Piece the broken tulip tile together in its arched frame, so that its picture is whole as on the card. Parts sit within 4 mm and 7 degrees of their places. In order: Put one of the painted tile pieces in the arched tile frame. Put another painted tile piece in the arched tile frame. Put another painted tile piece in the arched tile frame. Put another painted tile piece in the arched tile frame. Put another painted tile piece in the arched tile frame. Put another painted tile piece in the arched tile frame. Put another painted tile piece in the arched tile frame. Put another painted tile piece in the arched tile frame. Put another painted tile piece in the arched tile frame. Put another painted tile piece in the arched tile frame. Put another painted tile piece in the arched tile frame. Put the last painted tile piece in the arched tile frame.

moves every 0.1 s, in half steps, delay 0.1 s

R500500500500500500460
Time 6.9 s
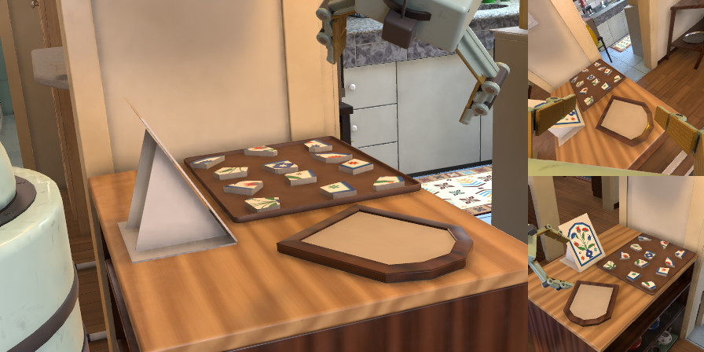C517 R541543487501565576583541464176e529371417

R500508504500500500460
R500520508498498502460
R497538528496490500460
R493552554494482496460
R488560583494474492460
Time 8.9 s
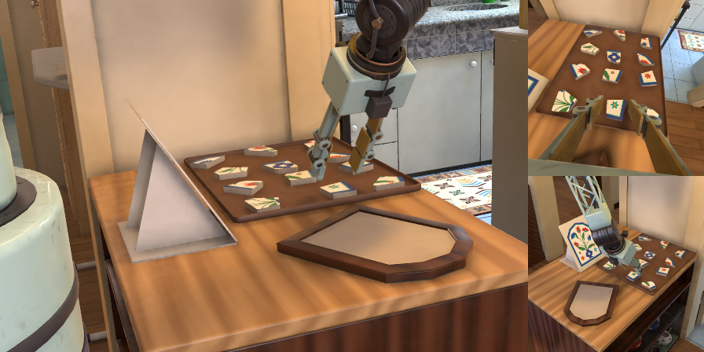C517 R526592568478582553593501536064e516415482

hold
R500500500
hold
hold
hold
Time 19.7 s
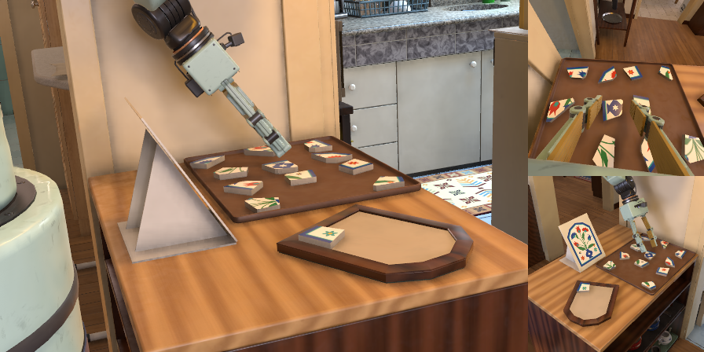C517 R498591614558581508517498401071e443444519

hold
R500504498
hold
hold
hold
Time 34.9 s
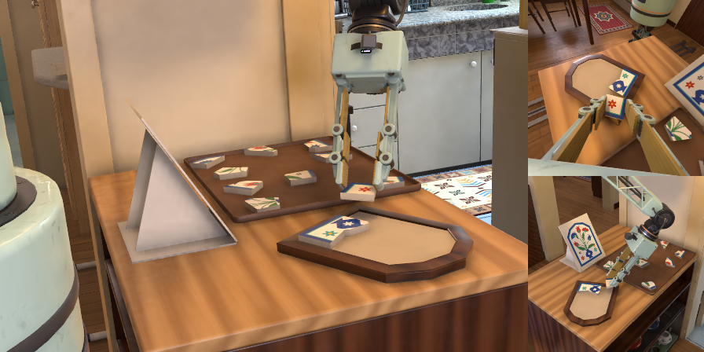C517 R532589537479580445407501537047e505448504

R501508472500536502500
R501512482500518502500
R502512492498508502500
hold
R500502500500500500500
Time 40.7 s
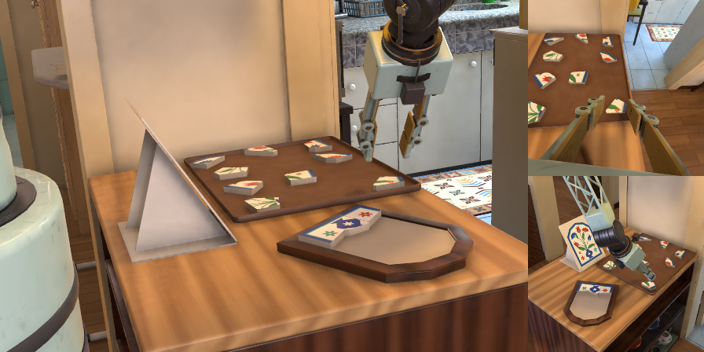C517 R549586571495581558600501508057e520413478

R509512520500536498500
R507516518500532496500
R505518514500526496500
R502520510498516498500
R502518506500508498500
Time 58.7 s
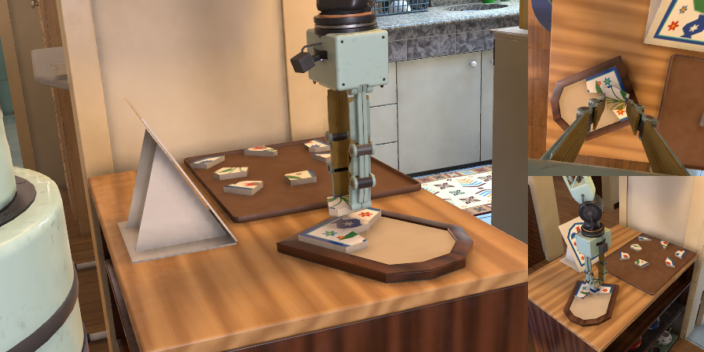C517 R528588519499600500464499593053e503396477

R534508466500454498500
R523512477500468498500
R511514487498482498500
R504510496
R502504498
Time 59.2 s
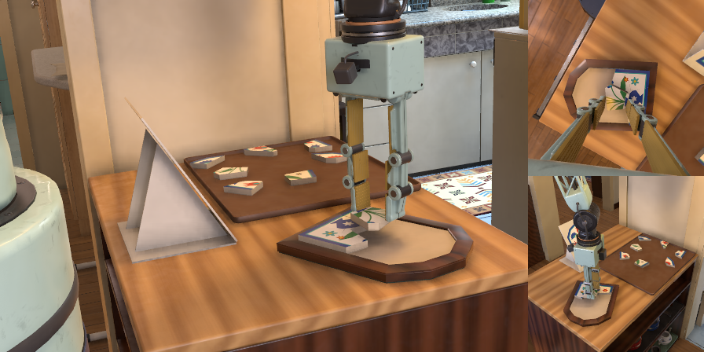C517 R535591511500600500432500574053e510398473

R500502498500500500500
hold
hold
hold
hold
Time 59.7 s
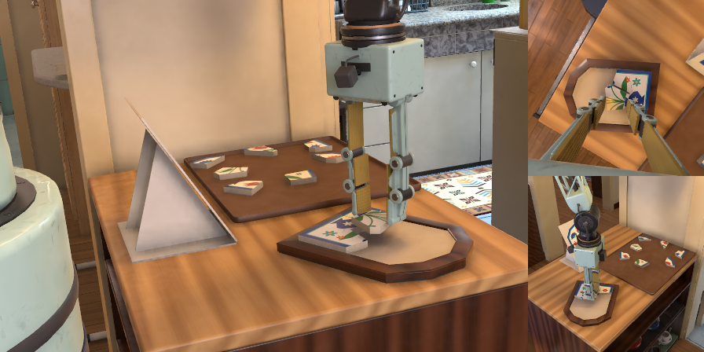C517 R536592511500600500432500573053e510398474

R500506500504498504500
R500514500508498508500
R502516498510500510500
R502514498510500508500
R502510500
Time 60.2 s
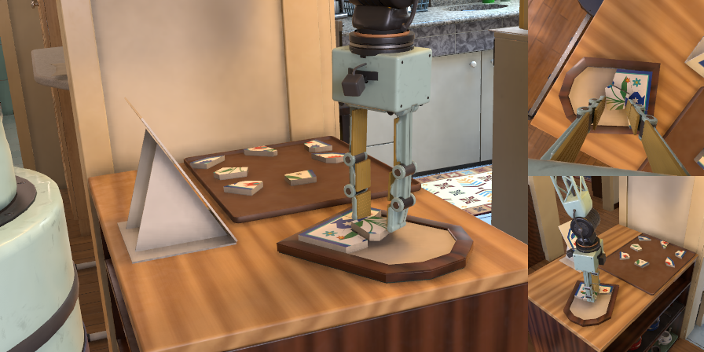C517 R536594511495600504431494572053e513400473

R502508500
R498506500
R496504500
R496502502
hold
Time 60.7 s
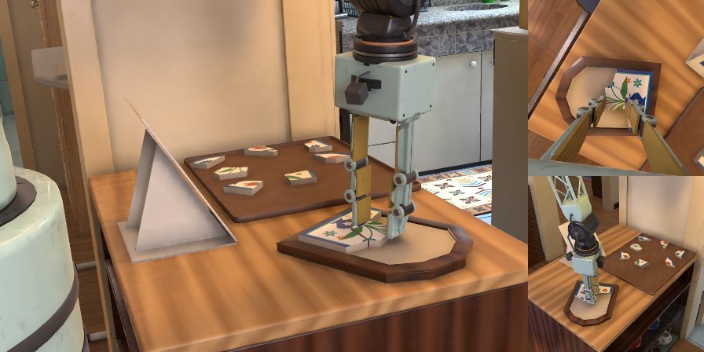C517 R535596511495600506431492572053e515401472

hold
R500500500500500500514
R500500500502500500508
hold
hold
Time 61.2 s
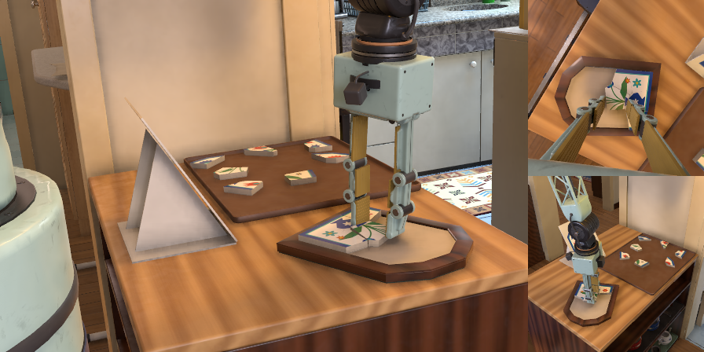C517 R535596511495600507431491572058e515401472

hold
R498488500
R498474504500502500500
R489464525504518504500
R480462549508536508509
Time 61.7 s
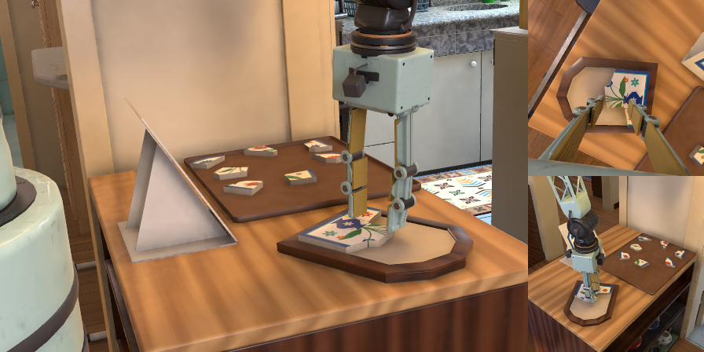C517 R535593512495600508433491574061e514399471

R473466569510552510500
R470472584511560514500
R468482592513564517500
R470488592513564521500
R472488591515564521500
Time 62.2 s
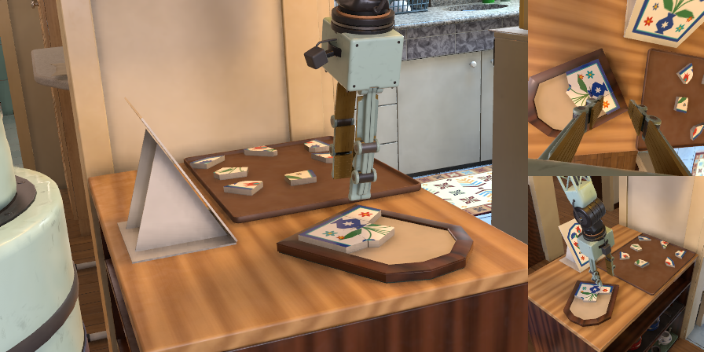C517 R527586532491598520481479596068e507396473

R472490593515564523500
R474492593515562525500
R476494591515562525500
R474496591513562527500
R474498593513562527500
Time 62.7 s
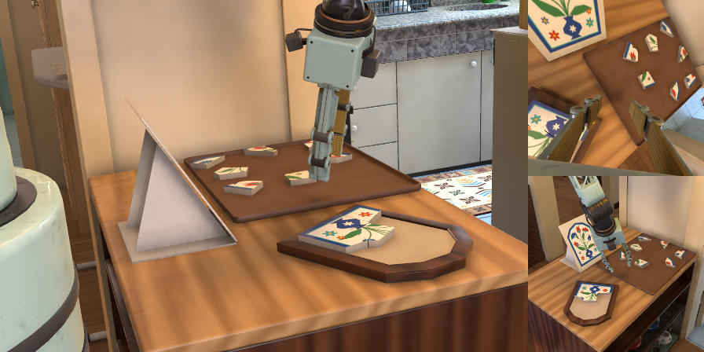C517 R519584558487592537548473583070e502401481

R478502591513562529500
R478504591515562529500
R480508589513560529500
R478512591513560529500
R480520581513554527500
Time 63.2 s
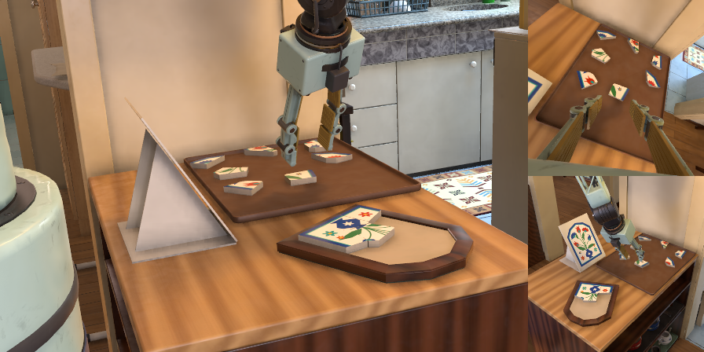C517 R513585580489586550588485545070e498407488

R483526569511546525500
R490528547509532518500
R497526524506516508500
R498518508504506502500
R500510502
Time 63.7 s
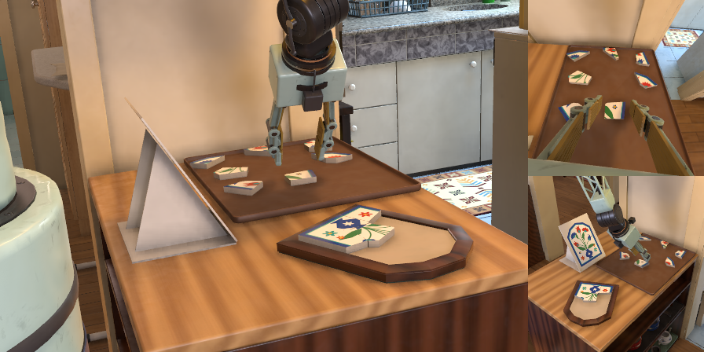C517 R510591593491581557599499516070e494417496

R500504500
hold
hold
hold
R500508500
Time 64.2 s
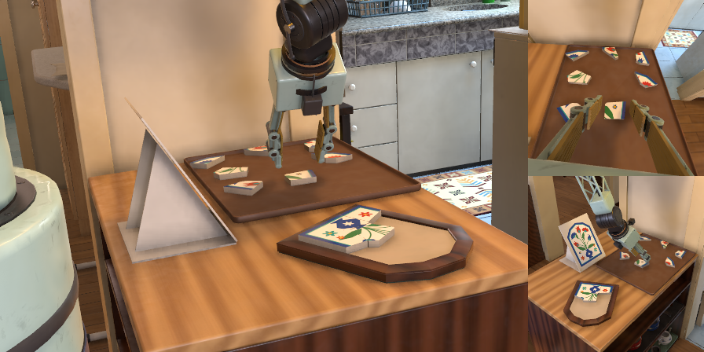C517 R510592593492581558599499515070e495418496

R500518500500500502500
R502524500
R502522500
R500516500500498500500
R500512500
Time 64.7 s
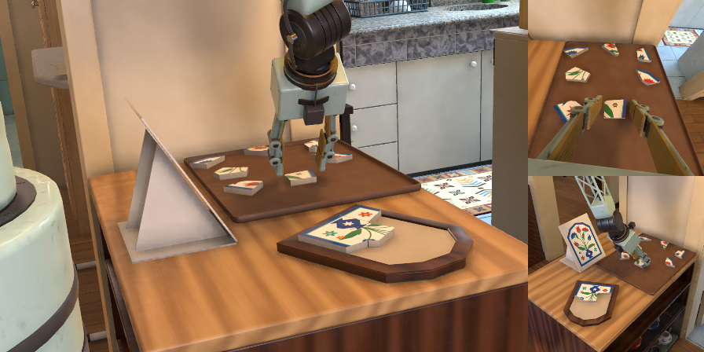C517 R510597593490581558599500516070e496423498

hold
R500502500
hold
R500500500500500500470
hold
hold
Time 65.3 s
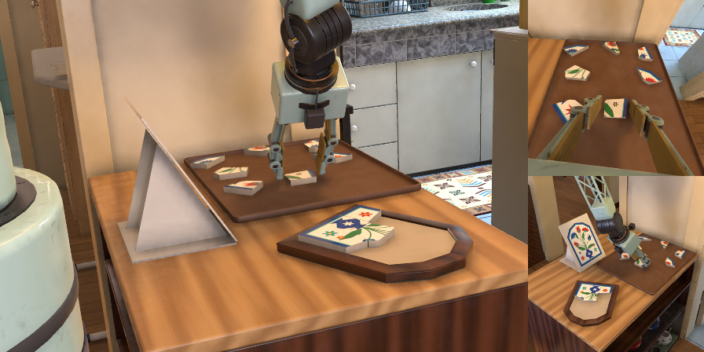C517 R510598593490581558599500516063e496423498

hold
hold
hold
R500498500
R500486500
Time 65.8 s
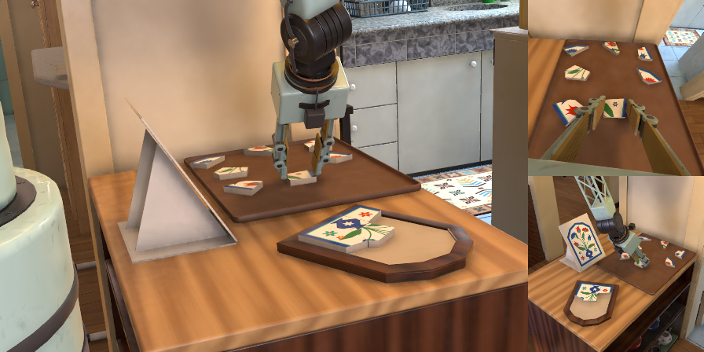C517 R510598593490581558599500516054e496423498

R502472496
R511462473500494500500
R520464451500486500500
R522474451500486502500
R516488463498488504500
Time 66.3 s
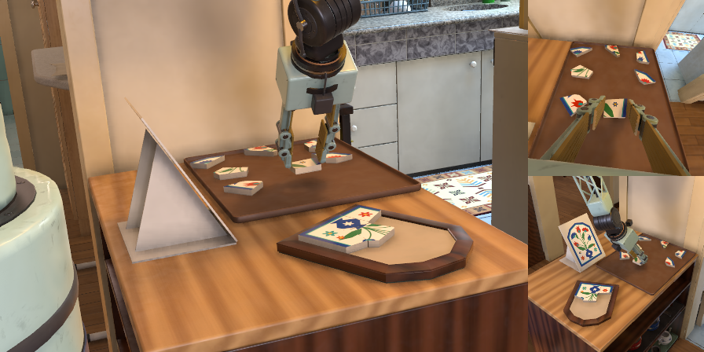C517 R513590585487581558597499523054e500415492

R509498482
hold
R498500500
hold
R502500498
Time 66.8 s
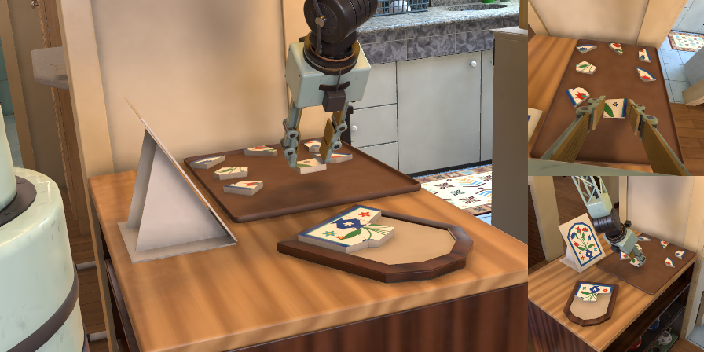C517 R514589583485581557597500526054e502415490

R505498488500496498500
R511496471500492498500
R523492443500486500500
R536492418500478502500
R545492398500472504500
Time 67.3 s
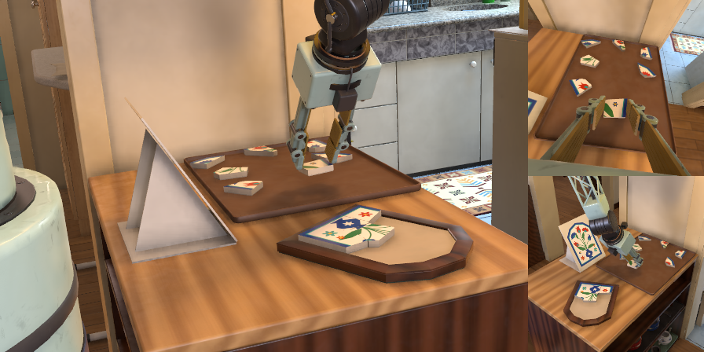C517 R519588572481581556594498535054e509412484

R548494384498466504500
R552496377496464502500
R552500377496464502500
R552504377496466502500
R552506379496466502500
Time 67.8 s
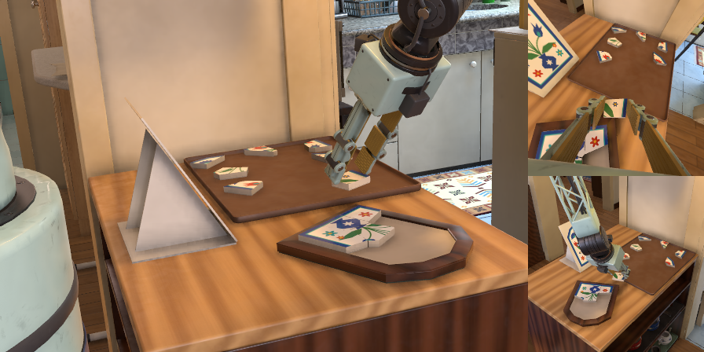C517 R531587544467581549581498559054e526410470

R547506390496468502500
R540512406496472502500
R527516437496480500500
R514518465496490500500
R503514486
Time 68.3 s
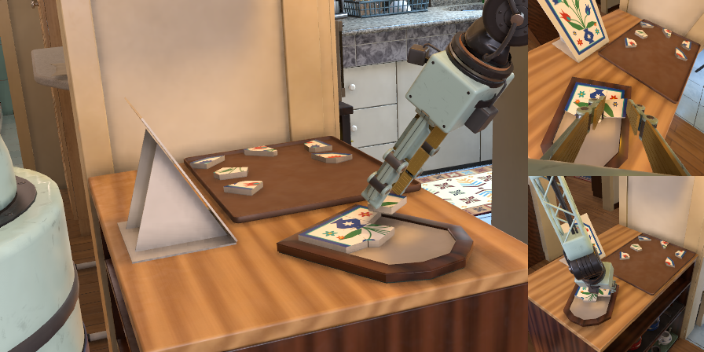C517 R542589520456580540566499575054e542413456

R502508496
hold
hold
hold
hold
hold
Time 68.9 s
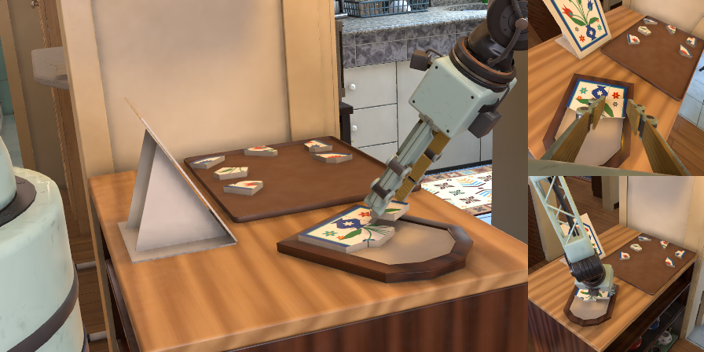C517 R542591519456581538565500576054e543414456

R500506502496498504500
R502512504492498506500
R504516506490498508500
R502512502492498506500
R500508500
